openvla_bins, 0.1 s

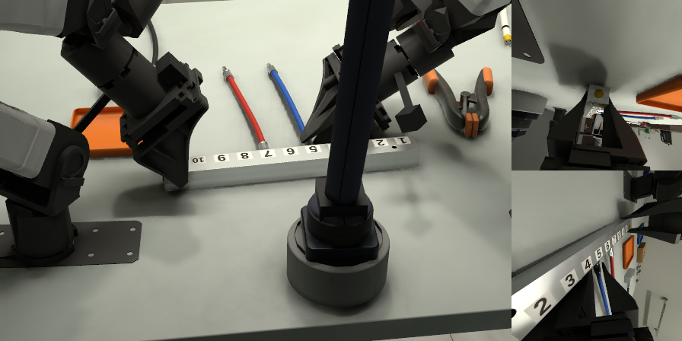R 69 -35 1021, -83 52 21, -54 -63 -56, 18. L -91 0 976, 63 58 53, -16 -57 81, 30. Camera 578, -1 -82 -58

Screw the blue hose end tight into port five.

128 129 128 130 137 116 2 128 128 128 128 128 128 68
